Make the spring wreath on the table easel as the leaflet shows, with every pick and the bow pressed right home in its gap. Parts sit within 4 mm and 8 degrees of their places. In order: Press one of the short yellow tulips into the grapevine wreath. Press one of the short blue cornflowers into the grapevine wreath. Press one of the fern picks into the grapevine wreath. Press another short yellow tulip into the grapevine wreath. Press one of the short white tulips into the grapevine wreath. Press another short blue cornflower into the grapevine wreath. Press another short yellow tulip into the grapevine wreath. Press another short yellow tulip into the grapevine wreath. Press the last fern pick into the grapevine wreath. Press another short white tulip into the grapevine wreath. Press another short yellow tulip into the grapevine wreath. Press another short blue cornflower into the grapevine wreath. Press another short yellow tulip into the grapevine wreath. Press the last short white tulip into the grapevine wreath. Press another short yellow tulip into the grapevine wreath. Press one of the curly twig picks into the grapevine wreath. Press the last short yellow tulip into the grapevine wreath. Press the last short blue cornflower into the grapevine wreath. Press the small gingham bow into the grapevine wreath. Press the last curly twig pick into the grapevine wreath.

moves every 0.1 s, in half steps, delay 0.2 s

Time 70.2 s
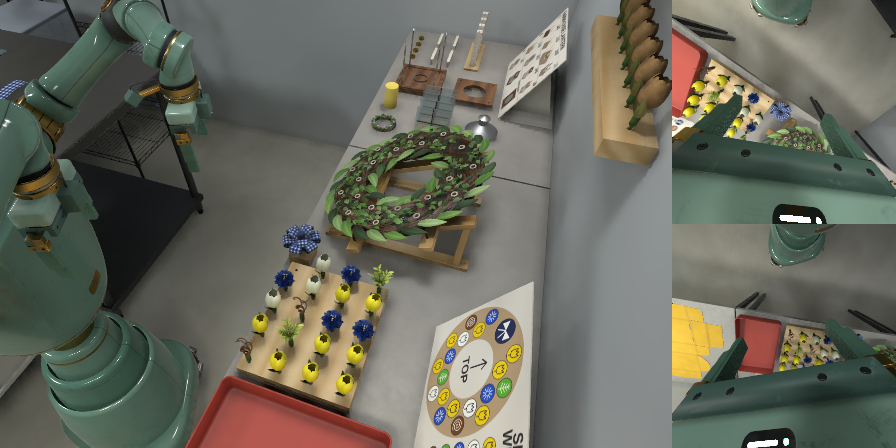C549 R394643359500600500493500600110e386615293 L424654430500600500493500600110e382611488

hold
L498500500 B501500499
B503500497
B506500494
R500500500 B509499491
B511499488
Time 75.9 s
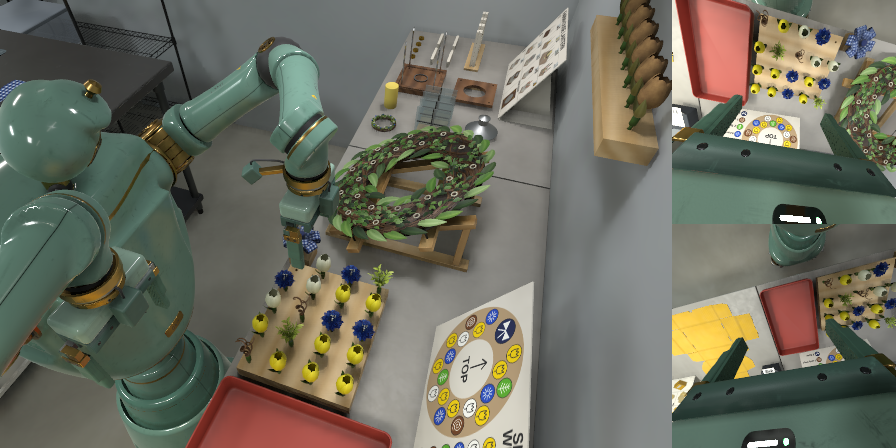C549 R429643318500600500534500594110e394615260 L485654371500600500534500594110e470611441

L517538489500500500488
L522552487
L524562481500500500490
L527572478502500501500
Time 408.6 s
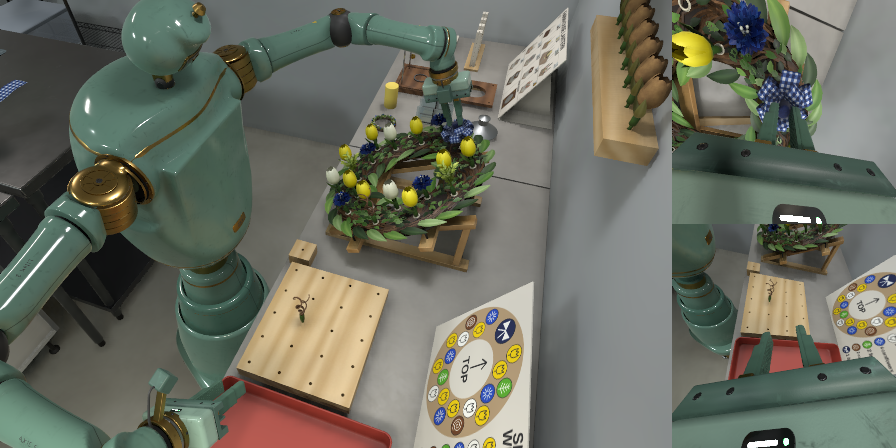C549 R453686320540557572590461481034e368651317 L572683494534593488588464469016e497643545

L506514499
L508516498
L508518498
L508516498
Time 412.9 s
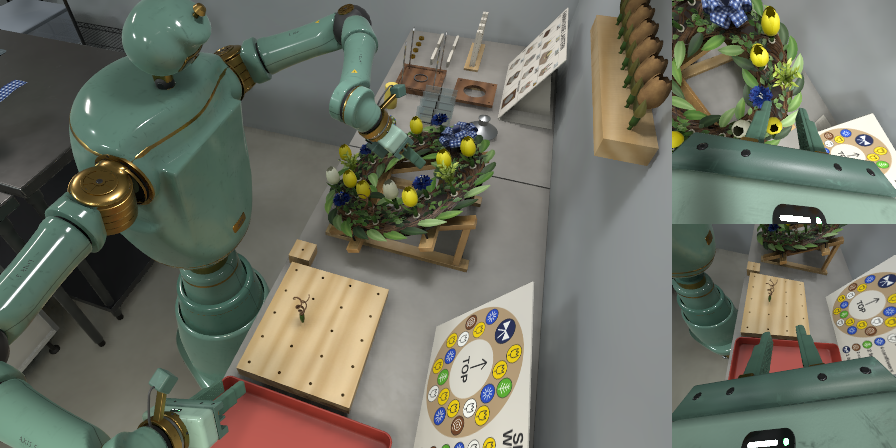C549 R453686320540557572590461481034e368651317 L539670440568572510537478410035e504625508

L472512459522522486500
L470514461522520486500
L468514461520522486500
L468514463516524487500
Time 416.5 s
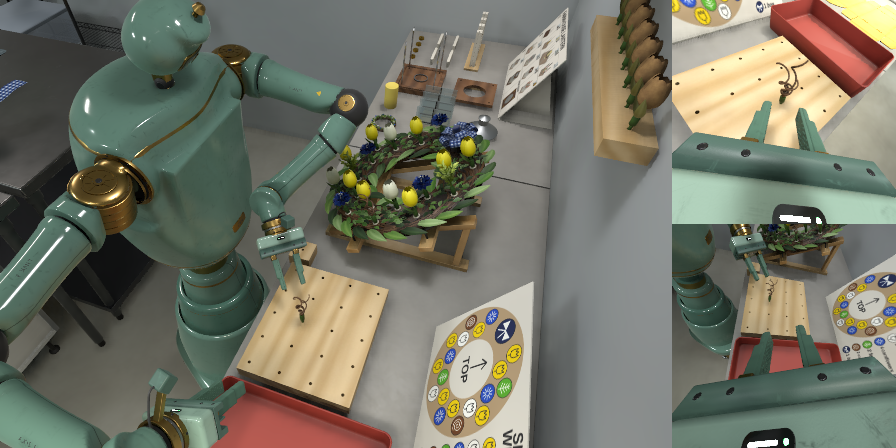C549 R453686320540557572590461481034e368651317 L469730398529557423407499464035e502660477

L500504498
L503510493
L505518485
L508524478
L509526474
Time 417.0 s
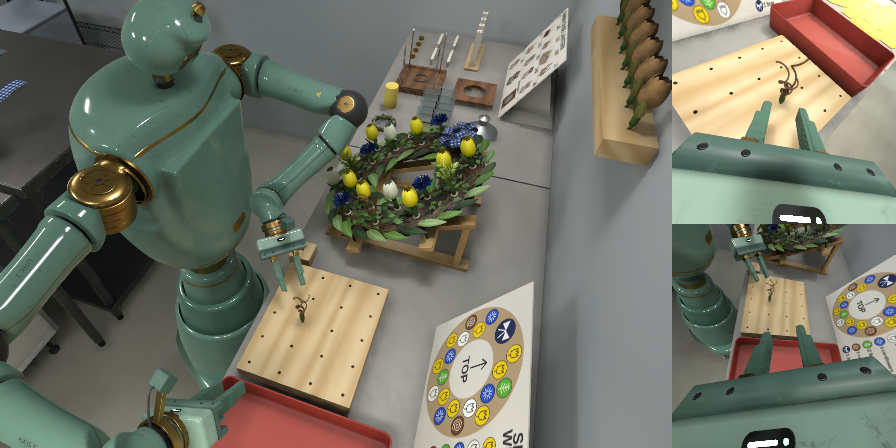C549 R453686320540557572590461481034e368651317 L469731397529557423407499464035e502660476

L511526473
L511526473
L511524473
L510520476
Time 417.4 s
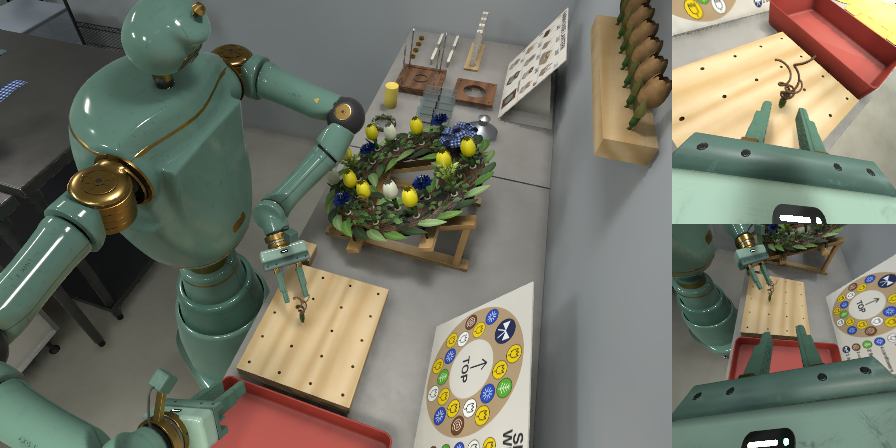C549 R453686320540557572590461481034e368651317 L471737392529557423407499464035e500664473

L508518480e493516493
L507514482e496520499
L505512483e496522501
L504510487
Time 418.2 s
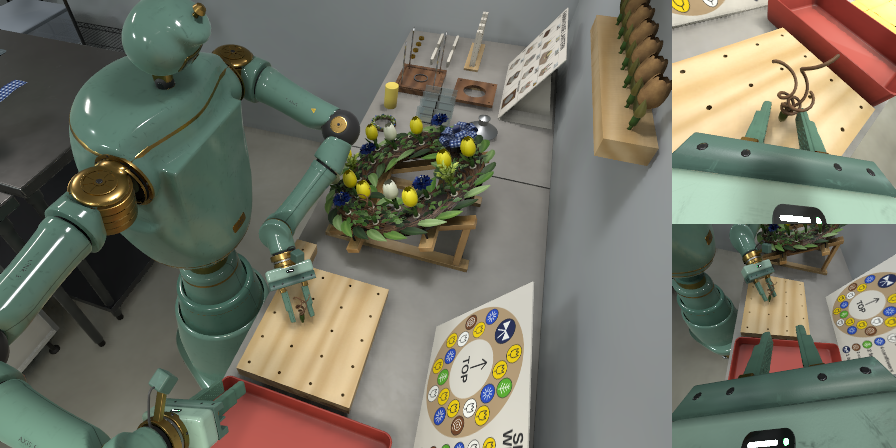C549 R453686320540557572590461481034e368651317 L474743384529557423407499464035e497670470

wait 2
L498502502
L497502505500500500492
hold
L496500503500500500492
L498500500
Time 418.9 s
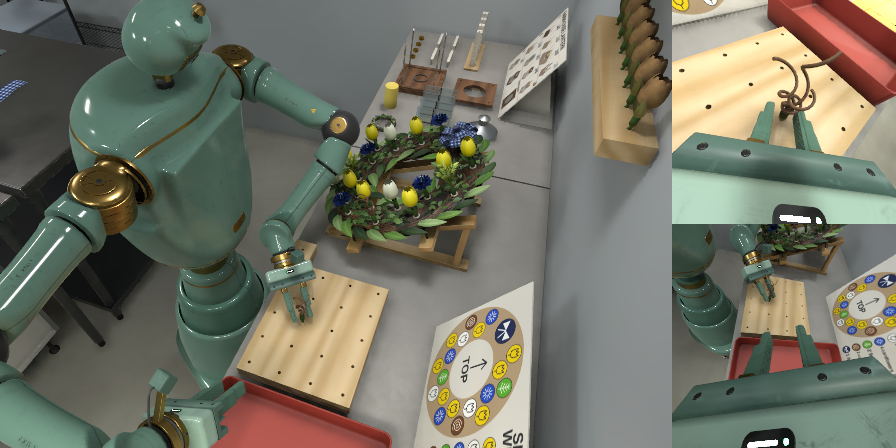C549 R453686320540557572590461481034e368651317 L474744384529557423407499464027e497670471

L498500500500500500492
hold
L500498500500500500495
hold
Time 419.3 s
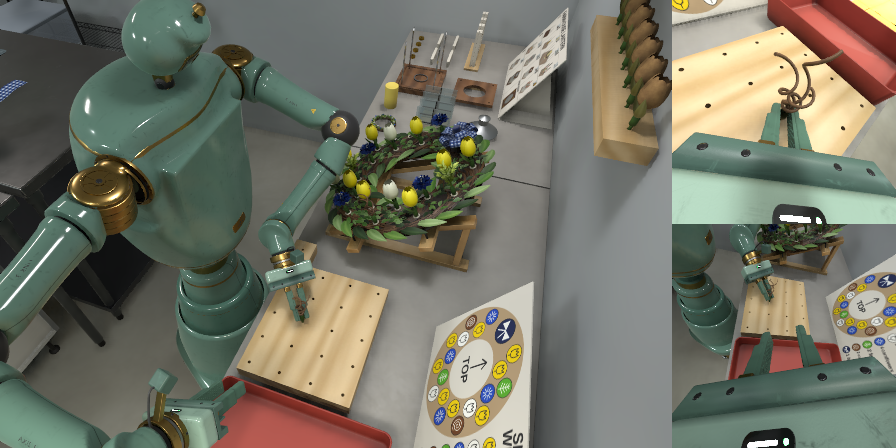C549 R453686320540557572590461481034e368651317 L474744384529557423407499464011e497670471

L498498500500500500496
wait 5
L498492500
L498484500
L498474500
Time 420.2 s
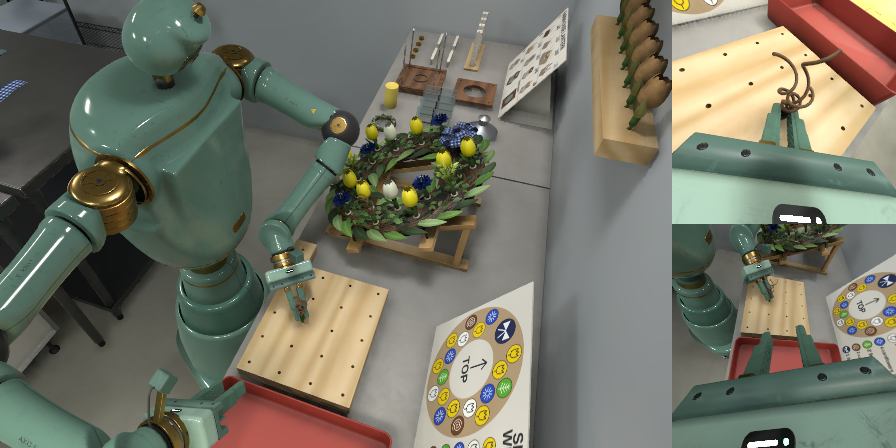C549 R453686320540557572590461481034e368651317 L474744384529557423407500464010e497670470

L498468500
L498464500
L498464500
L498458500
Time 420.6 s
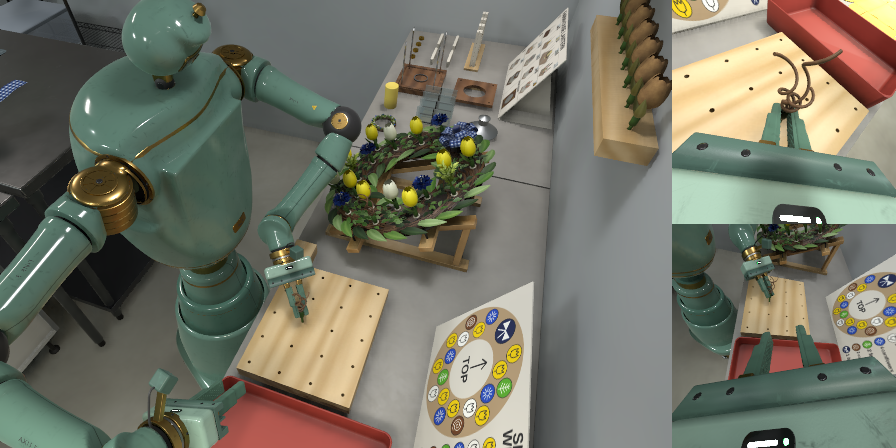C549 R453686320540557572590461481034e368651317 L474739384529557423407499465010e498667471

L500450500
L504436501
L509422502500500498500
L515414503498500498500
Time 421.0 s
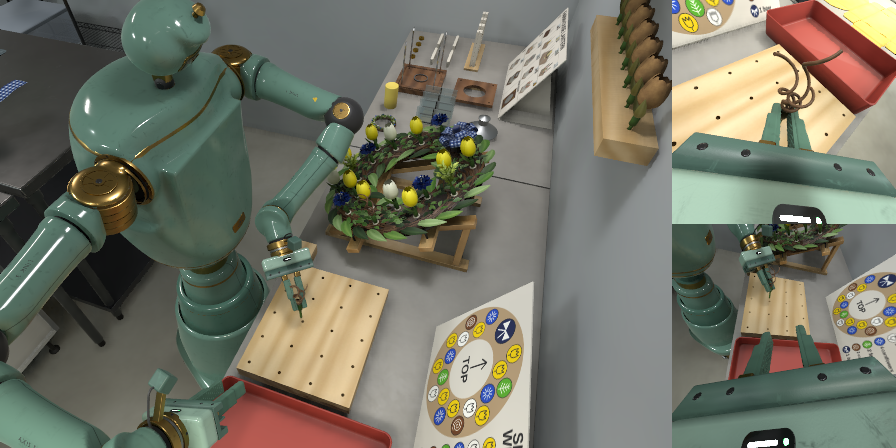C549 R453686320540557572590461481034e368651317 L474731384529557423407499464010e499661471

L521414504496500499500
L532414506496500499500
L541416510493500497500
L548420515493500497500
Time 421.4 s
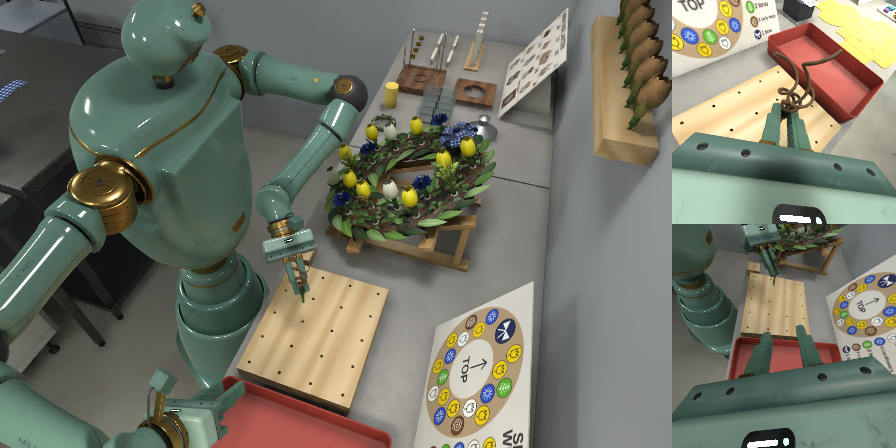C549 R453686320540557572590461481034e368651317 L477714385529556422407499464010e502647475

L554424518491500496500e507440558
L556426518491500496500
L556428518489500496500
L556428518487500496500
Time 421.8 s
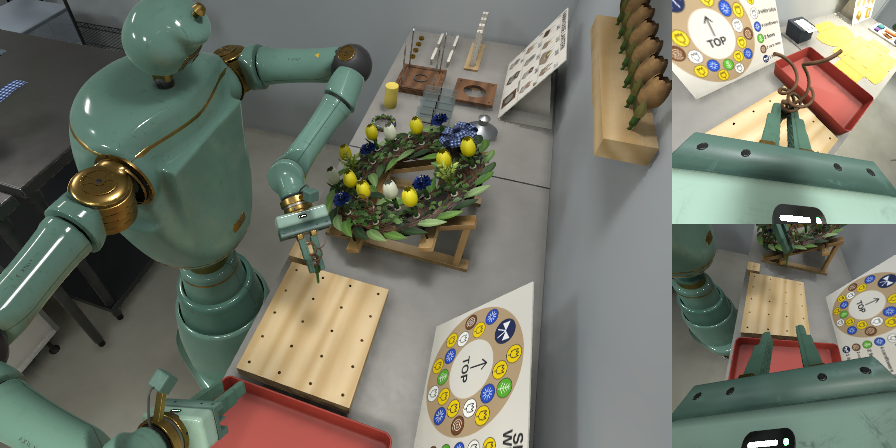C549 R453686320540557572590461481034e368651317 L486697388531551420407500464010e503634485

L558428517487500494500
L560432523487500494500
L559438529487500494500
L558440538485500495500
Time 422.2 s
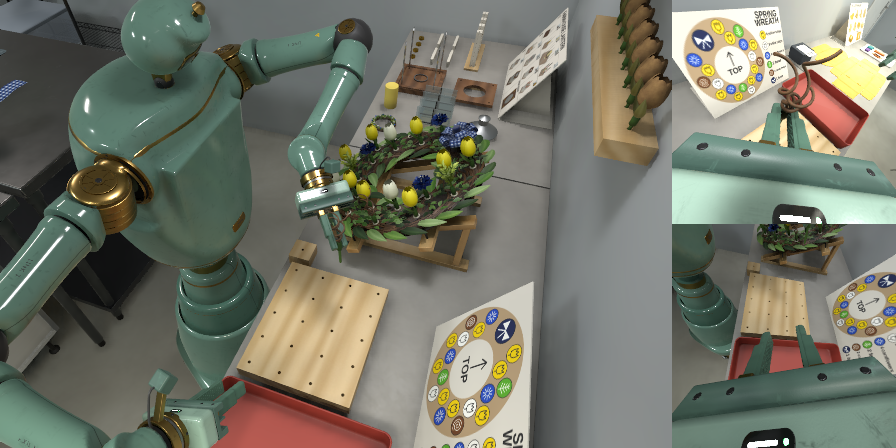C549 R453686320540557572590461481034e368651317 L498682391532544416407500464010e504627498

L556444546485500495500
L554450557484500493500
L550458566482500493500
L547466572482500493500
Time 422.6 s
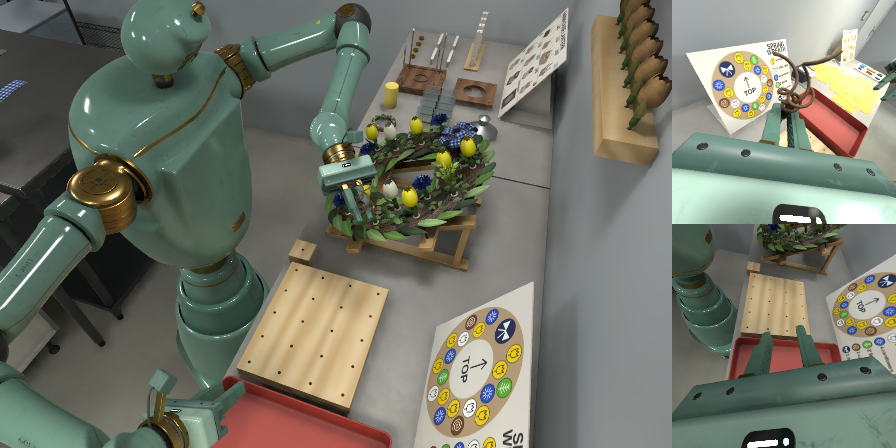C549 R453686320540557572590461481034e368651317 L510670399533534412407499464010e503625514

L544472579482500493500
L538482582485502495500
L537490586487504496500
L533496587487506496500
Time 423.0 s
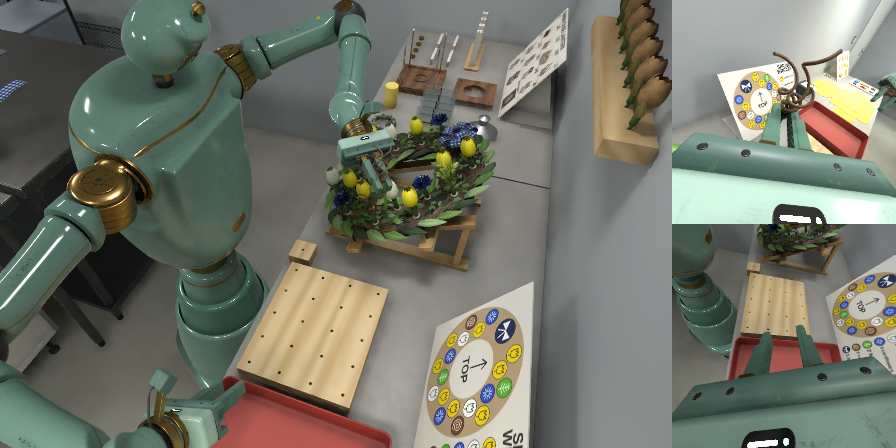C549 R453686320540557572590461481034e368651317 L520663413535521409407500464010e501632534

L531498588489506496500
L532500590489506496500
L532502590489506496500
L532502590489508496500
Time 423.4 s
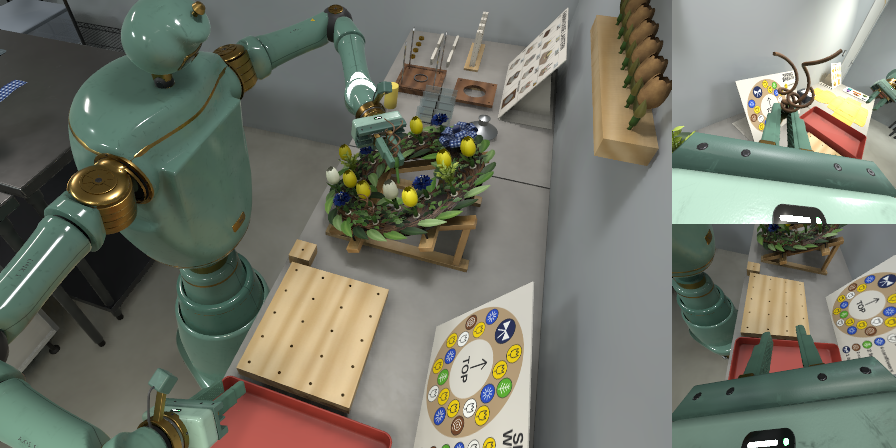C549 R453686320540557572590461481034e368651317 L528661431532512406405499468010e493644552

L532500590491506496500
L527498586501502494500
L525498585511498492500
L518500582515498491500
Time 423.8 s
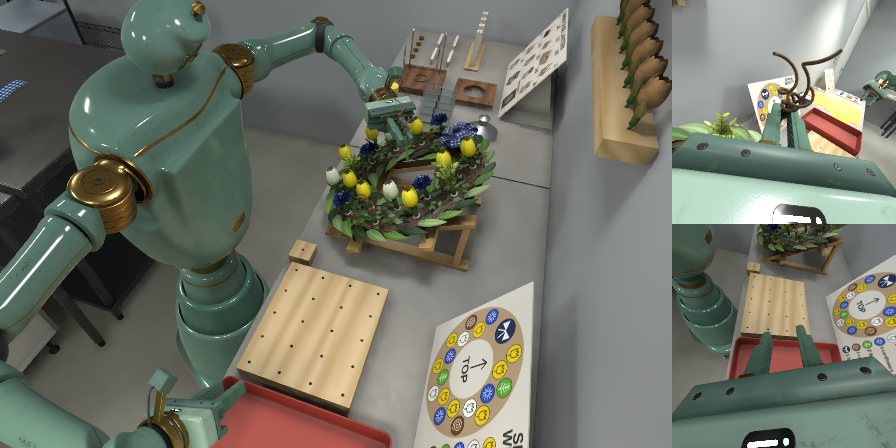C549 R453686320540557572590461481034e368651317 L534662450528505404404500472010e481657565

L515504585517496491500
L511506588517496491500
L507508588517496491500
L503508587517496491500
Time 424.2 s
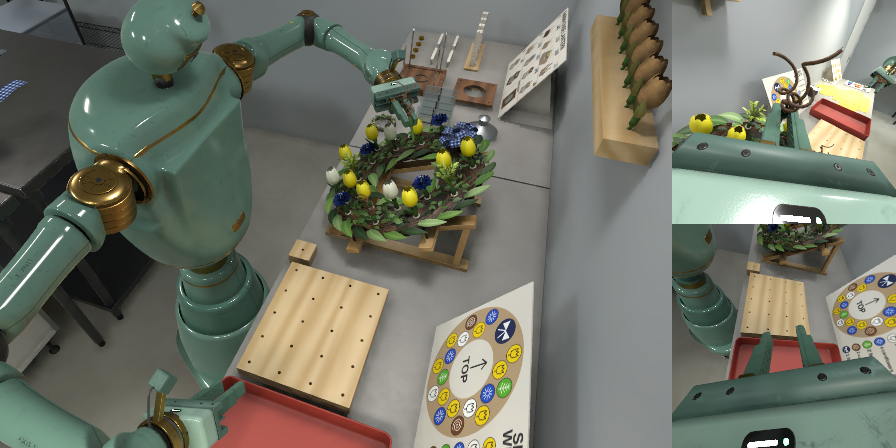C549 R453686320540557572590461481034e368651317 L538662468530512405405509471010e472654572

L498510584517496493500
L495512587515498493500
L490514585513498493500e449494522
L488516586513498493500
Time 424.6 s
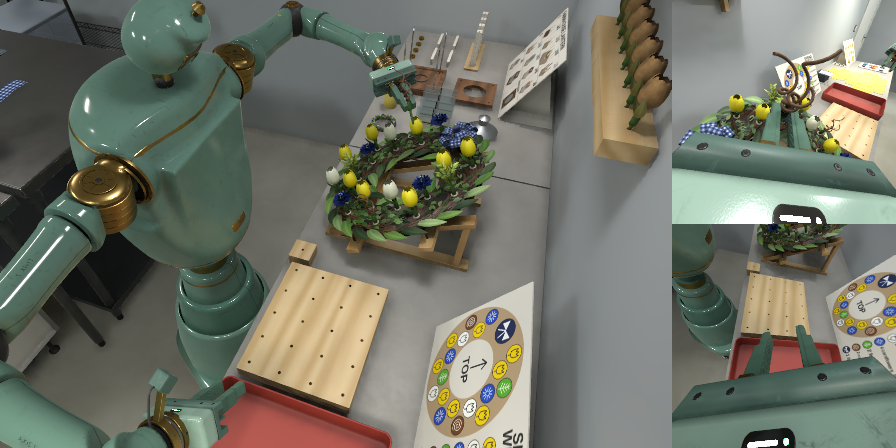C549 R453686320540557572590461481034e368651317 L539664486534521408407519469010e461650578

L486518586511498494500
L484520587511498494500
L484522585509498494500
L486526584509498496500
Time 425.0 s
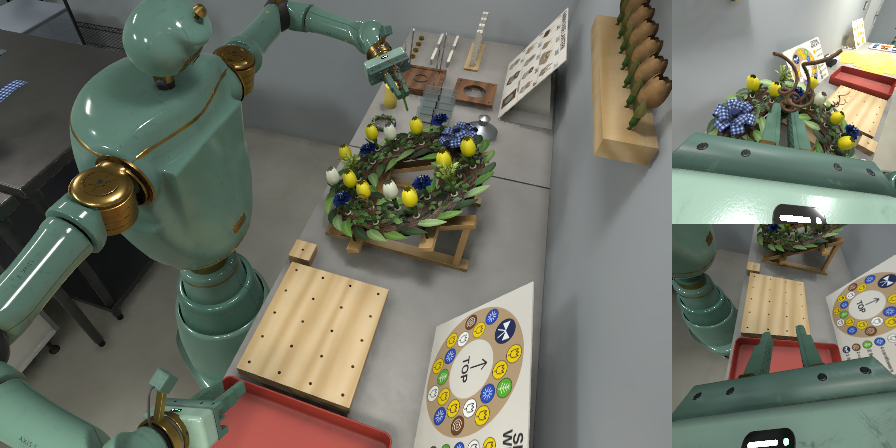C549 R453686320540557572590461481034e368651317 L537667504537527411408526470010e450648582

L491534581507498497500
L498550572506500497500
L506564560504500497500
L519574537504500499500
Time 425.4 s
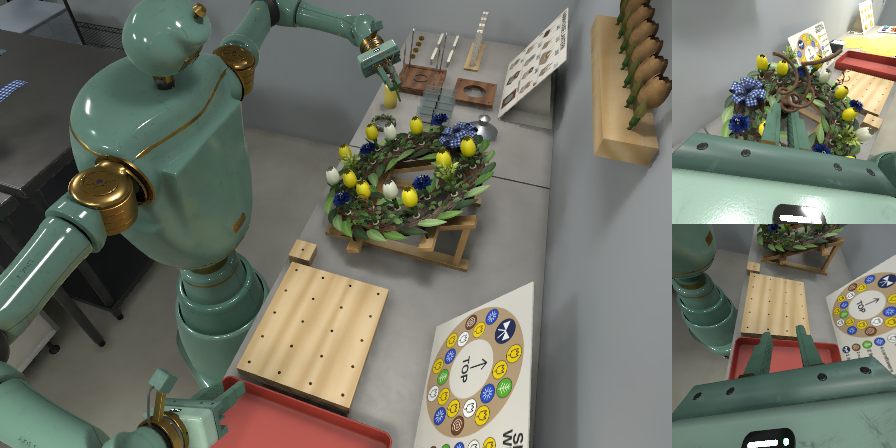C549 R453686320540557572590461481034e368651317 L534673522540531414410531470010e442647583

L527578515
L529572501
L524562495
L519552494502498500500
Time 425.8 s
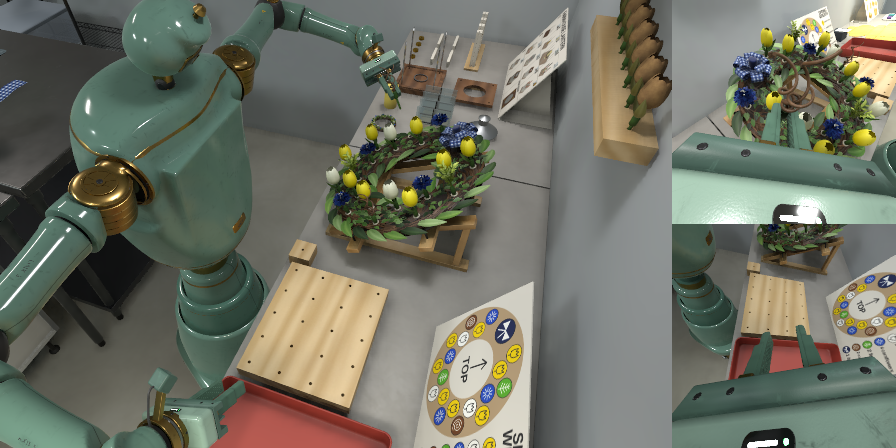C549 R453686320540557572590461481034e368651317 L537687530539532414410533471010e447649583

L517544495
L515538495
L513534495
L510524498
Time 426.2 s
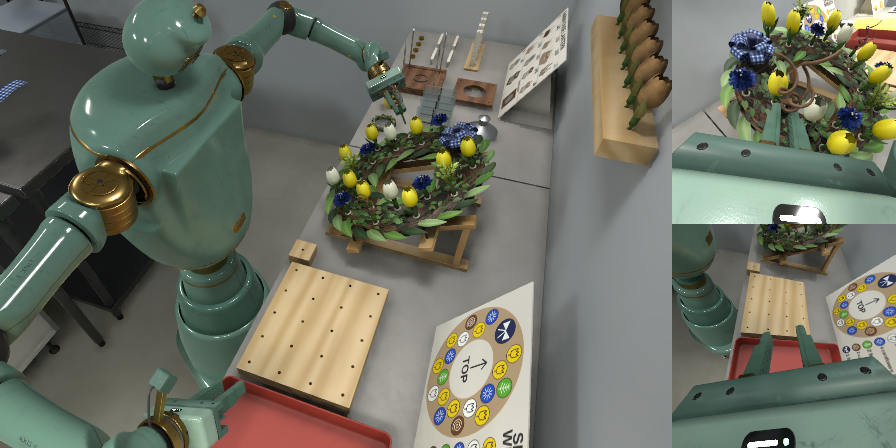C549 R453686320540557572590461481034e368651317 L542699529540533415410533471010e454652581

L506516499
L502508500
hold
hold
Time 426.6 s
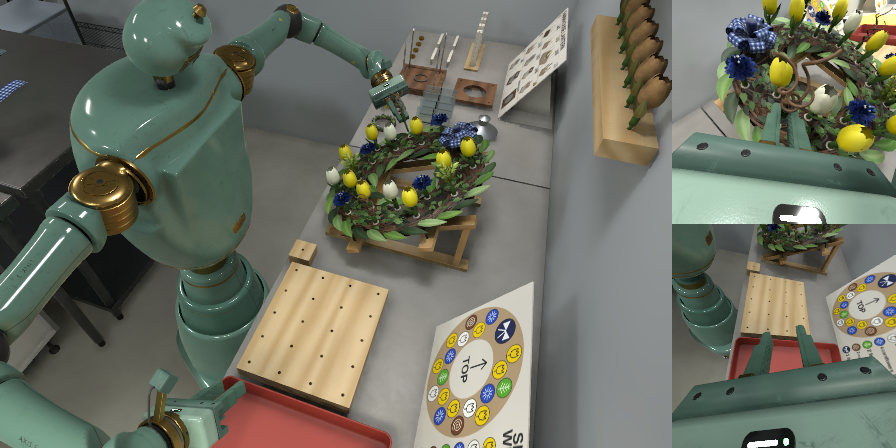C549 R453686320540557572590461481034e368651317 L544705529540533415410533471010e458653579

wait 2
L502500500
L504500497
L506502497
L506504499502500502500
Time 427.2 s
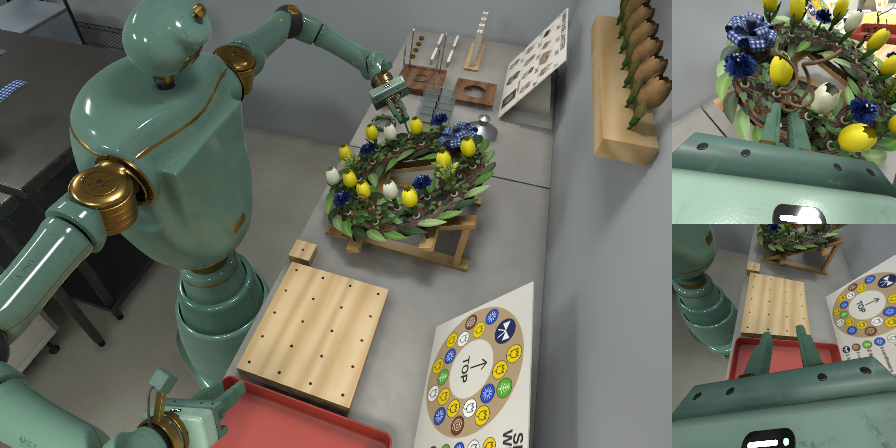C549 R453686320540557572590461481034e368651317 L545705528540533415410533471010e458653579

L504506499
L502508498
L502508498
L504508497
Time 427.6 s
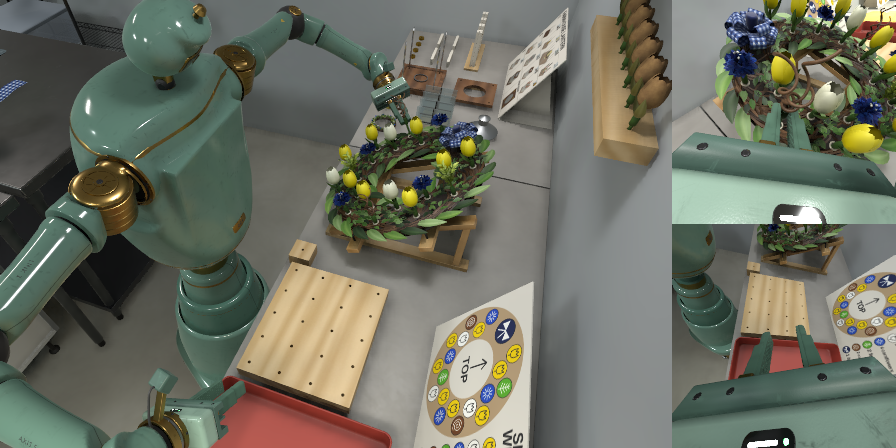C549 R453686320540557572590461481034e368651317 L546706528540534415410533471010e460654578

L504508499
L504510499
L502510500
L502508498
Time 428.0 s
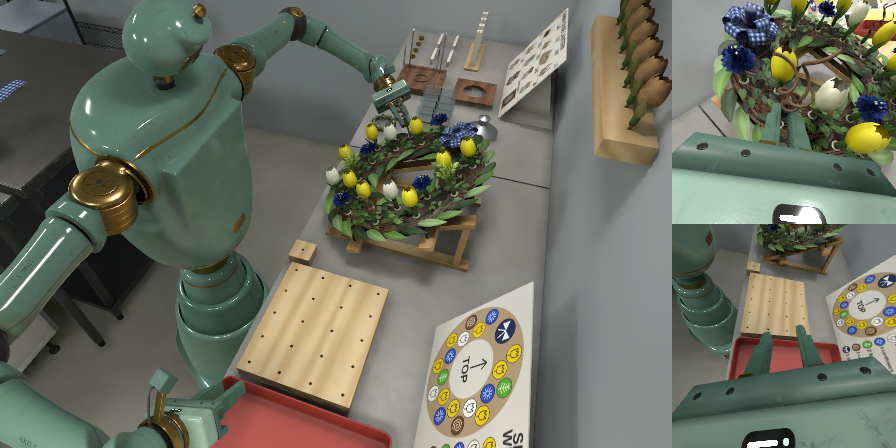C549 R453686320540557572590461481034e368651317 L546708528540534415410533471010e461654578

L504508497
L504510499
L504510499
L504510499
